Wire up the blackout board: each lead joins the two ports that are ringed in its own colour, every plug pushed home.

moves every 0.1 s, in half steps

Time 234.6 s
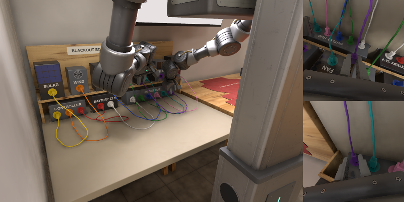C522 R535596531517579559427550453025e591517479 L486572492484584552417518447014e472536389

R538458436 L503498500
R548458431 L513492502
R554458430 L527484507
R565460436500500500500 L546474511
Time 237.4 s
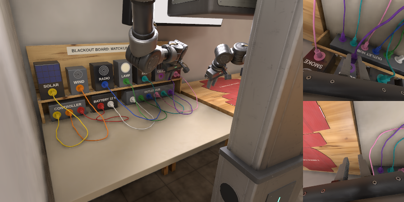C522 R585578504498588547419526448025e652533442 L525572516484584552417517447014e493525420

L488500514
L480500525
L477498533
L481500531
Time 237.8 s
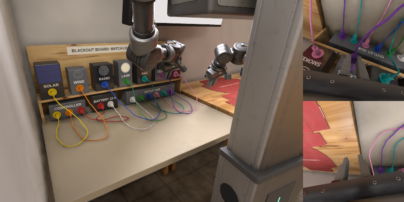C522 R585578504498588547419526448025e652533442 L521572520484584552417518447014e494523423

L484500526
L486500520
L487498518
L486498520
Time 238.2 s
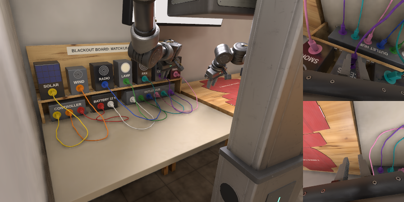C522 R585578504498588547419526448025e652533442 L519572524484584552417517447014e495521425

L486498520
L484498523
L482498529
L482498529
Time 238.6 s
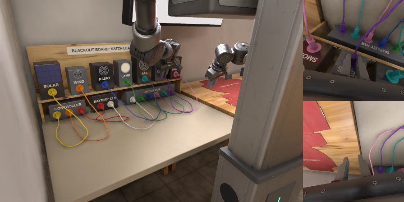C522 R585578504498588547419526448025e652533442 L517572526485585551417517447014e496520427

hold
L482498529
hold
hold
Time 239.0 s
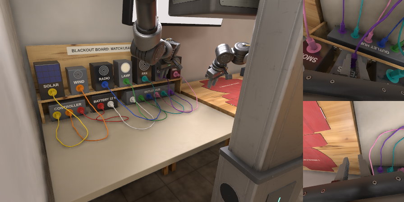C522 R585578503498588547419526448025e652533442 L517572526485585550417516447014e496519428

hold
L490498518
L497498505
L499498502
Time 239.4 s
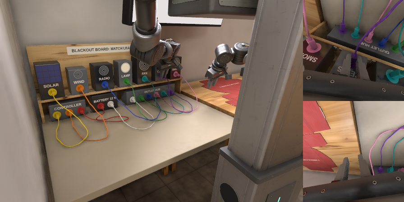C522 R585578504498588547419526448025e652533442 L517572526484585551417517447014e496520427

L499498502504500501511
L498498503502500501500
hold
hold
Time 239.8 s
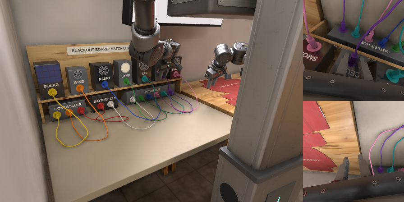C522 R585578504498588547419526448025e652533442 L517572527484584552417517447025e496520427

hold
hold
hold
hold
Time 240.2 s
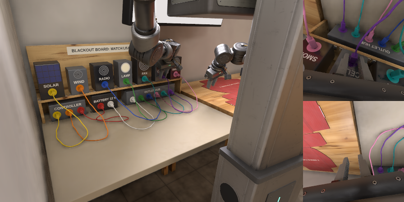C522 R585578504498588547419526448025e652533442 L517572527484584552417517447025e496520427

hold
L498500499
hold
L498500499
hold
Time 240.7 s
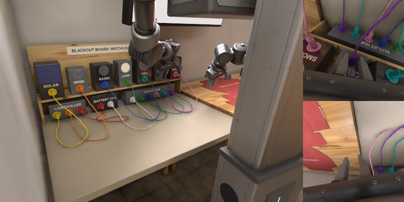C522 R585578504498588547419526448025e652533442 L517572526484584552417517447025e495520426

hold
hold
L503492492
L507484483
L512474469
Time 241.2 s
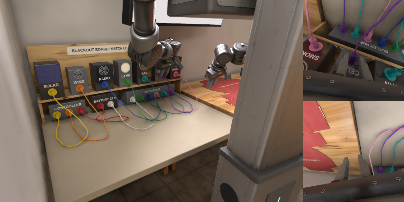C522 R585579504498588547419526448025e652533442 L518570524484584552417517447025e495521425

L516468460
L526476445503498502500
L534490434506496502500
L539488420502498501500
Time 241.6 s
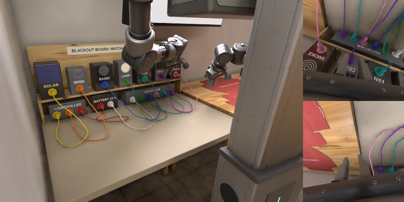C522 R585578504498588547419526448025e652533442 L523566514483583554418518446025e490525420

L532478420497502498500
L520478448
L507492480
L501500498497500500500
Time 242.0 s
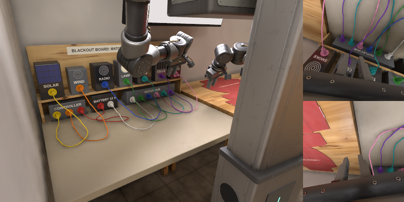C522 R585578504498588547419526448025e652533442 L527562503484583553417518447025e486527416

hold
hold
hold
hold
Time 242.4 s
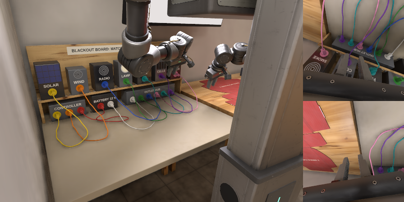C522 R585578504498588547419526448025e652533442 L527563503484584552417517447025e487527416

hold
hold
hold
hold
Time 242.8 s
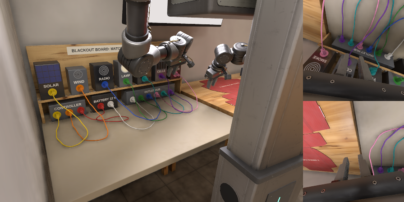C522 R585578504498588547419526448025e652533442 L527563504484584552417517447025e487527416

hold
hold
hold
hold
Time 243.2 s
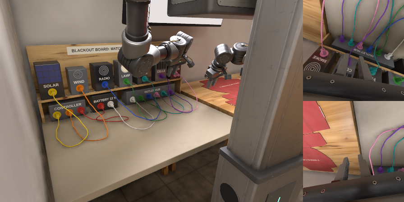C522 R585578504498588547419526448025e652533442 L527563503484584552417517447025e487527416

done
